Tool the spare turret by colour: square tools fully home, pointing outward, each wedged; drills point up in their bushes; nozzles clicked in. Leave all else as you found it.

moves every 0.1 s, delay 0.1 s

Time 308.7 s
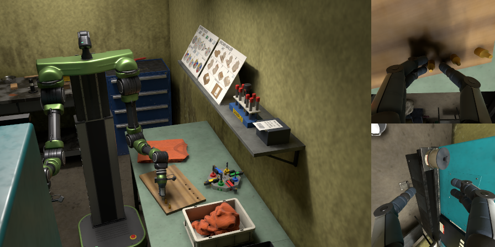C529 R343791550517574435520433429070t500456646i512543647m488543647e322766655 L464843668500600500511500401022t500520645i512481647m488481647e416797758

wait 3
L499499501t500495500i500506500m500505500
L498499501
Lt500495500i500506500m500505500
Lt500495500i500506500m500505500
Lt500495500m500505500
Lt500498499i500503499m500502499
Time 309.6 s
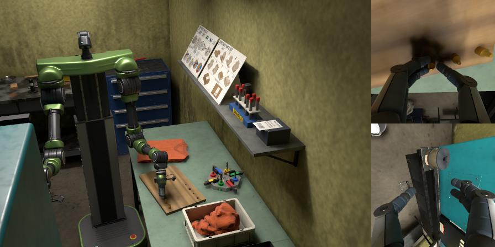C529 R343791550517574435520433429070t500456646i512543647m488543647e322766655 L463843668500600500511500401010t500515645i512487647m488486647e416797759

Lt500495497i500505497m500504498
Lt500492496i500507496m500506497
Lt500490496i500507497m500507497
hold
Lt500492497m500507497
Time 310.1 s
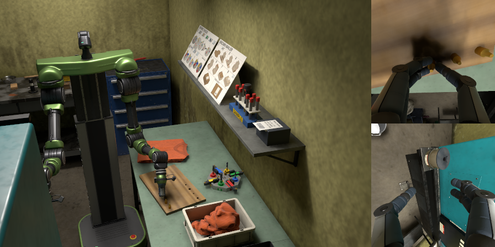C529 R343791550517574435520433429070t500456646i512543647m488543647e322766655 L463843668500600500511500401005t500512644i512490646m488488646e416797759

Lt500490496i500508497m500509497
L500496500t500484492i500513494m500514494
L501491501t500483491i500514494m500515493
L505478503500499500500m500516493
L512466506500498500500t500484492
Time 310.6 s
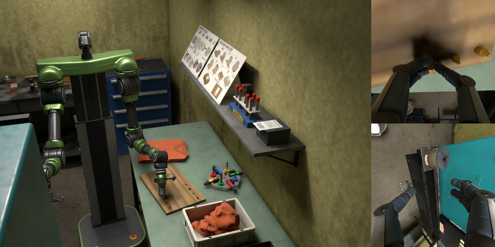C529 R343791550517574435520433429070t500456646i512543647m488543647e322766655 L463842668500600500511500401002t500510643i512492645m488488646e416797758

L527455512500494500500m500517493
L543449519500491500500
L557447525500488500500
L566449529500487500500
L571459530500486500500
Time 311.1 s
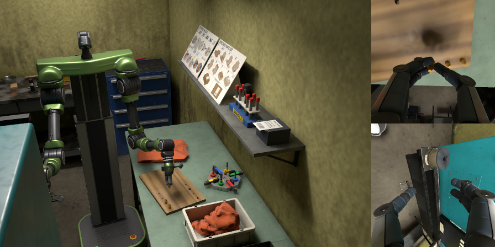C529 R343791550517574435520432429070t500456646i512543647m488543647e322766655 L477823674500600500521500402002t500510643i512492645m488488646e421796753

L573471531500485499500
L573484531500485499500
L573493532500485500500
L573498532498485500500
L573499532497485501500
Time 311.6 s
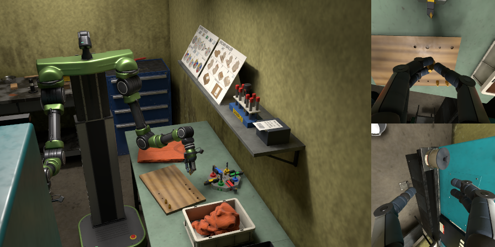C529 R343791550517574435520433429070t500456646i512543647m488543647e322766655 L509811687499600499542500409002t500510643i512492645m488488646e437792747

L572500532496485501500
L572502531495485501500t500485493m500518492
L568511530494486501500
L563522527494487502500
L549536521494490502500
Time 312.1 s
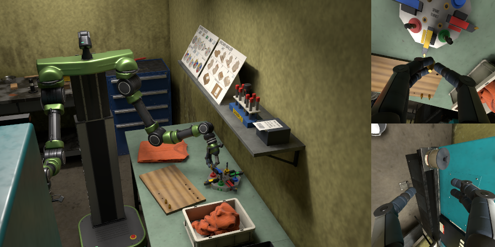C529 R343791550517574435520433429070t500456646i512543647m488543647e322766655 L542813700497600492562496422002t500510643i512492645m488488646e456785747

L534545515494493501500
L517548509495497501500
L506544504496498500500
L500532500497500500500
L498520500
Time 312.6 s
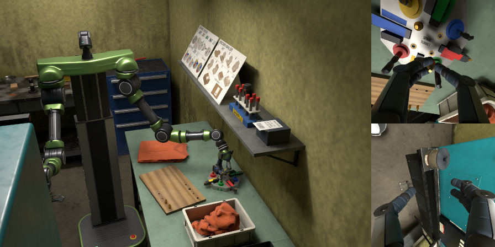C529 R343791550517574435520433429070t500456646i512543647m488543647e322766655 L557829706494599484570493429002t500510643i512492645m488488646e464781750

L498508500499500499500i500511495m500518491
hold
hold
hold
L499499501
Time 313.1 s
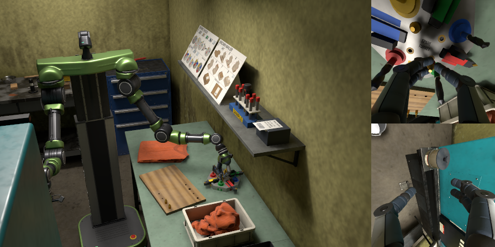C529 R343791550517574435520433429070t500456646i512543647m488543647e322766655 L557836706495598482570490429002t500510643i512492645m488488646e463781750

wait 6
L498498500
hold
hold
hold
L498499501
L499501501500500501500
L499503501499500502500
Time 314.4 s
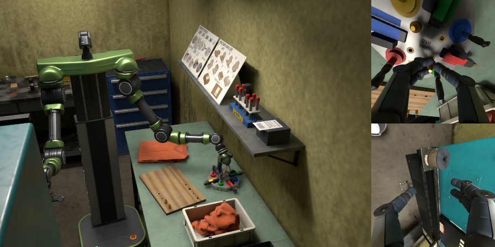C529 R343791550517574435520433429070t500456646i512543647m488543647e322766655 L557836706495598482570491429002t500510643i512492645m488488646e463781750

L499505501
L499505501
L499504501t500485493i500510496m500519490
L499501502
L499501503
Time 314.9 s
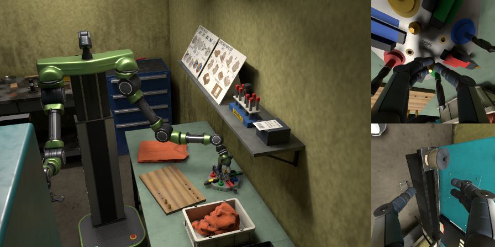C529 R343791550517574435520432429070t500456646i512543647m488543647e322766655 L557838706493598481570491429002t500510643i512492645m488489646e464781750

L499501503
L499501502502500500500
L499501500505500500500
L498501498509500500500
L498502496513500500500
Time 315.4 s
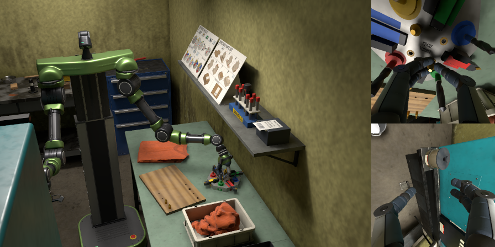C529 R343791550517574435520433429070t500456646i512543647m488543647e322766655 L557838707493599484570493429002t500510643i512492646m488489645e464781750

L498503494515500500500
L498503494515500500500
L498504496510500500500
L497505498
hold
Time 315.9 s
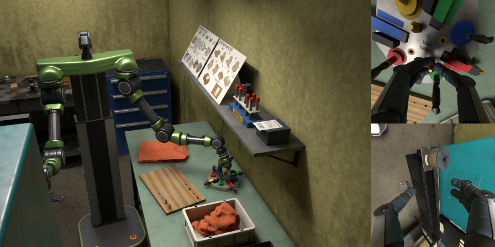C529 R343791550517574435520432429070t500456646i512543647m488543647e322766655 L557839705494600502570506429002t500510643i512492645m488489645e466778745

hold
hold
L498503499504500504500t500482491i500513494m500521489
L499503499506501507500t500475486i500519491m500526485
L498508499506501506500t500475485i500520490m500527484
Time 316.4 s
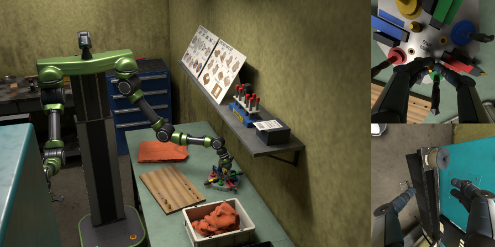C529 R343791550517574435520432429070t500456646i512543647m488543647e322766655 L557839705492600506570510429002t500510643i512492645m488489645e467777744

L496513501t500475485
L493516502
L492518502
L491520502t500474484i500522488m500523489
L491521502
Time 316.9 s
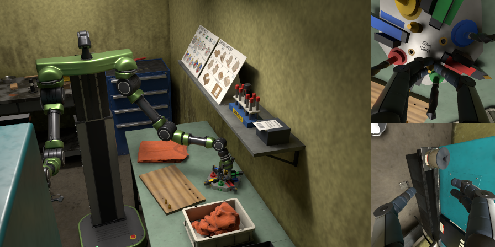C529 R342791550517574435520432429070t500456646i512543647m488543647e322765655 L557840705490599510569514429001t500509642i512493645m488489645e470774742

L492518502
hold
L491517503
L491516503
L492513502
L493508502
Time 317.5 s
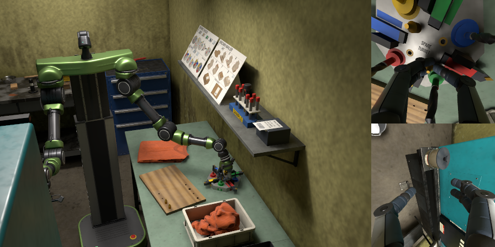C529 R343791550517574435520432429070t500456646i512543647m488543647e322765655 L557841705490599510569514429000t500507641i512496644m488488645e470774742

L495504501
L496501501
hold
hold
hold
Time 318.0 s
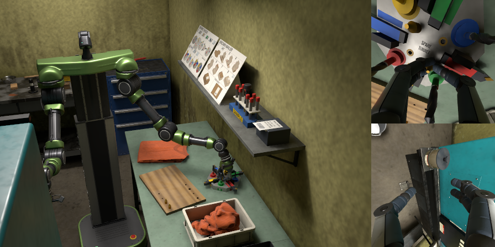C529 R343791550517574435520433429070t500456646i512543647m488543647e322766655 L557841705488599510569515429000t500507641i512496644m488487645e471774742

L494498502494500494500t500487494i500509495m500514495
L493495503490500488500t500499500i500500501m500501500
L493493503491500489500t500501500i500498500m500499500
L495492502495500494500
Lt500499499
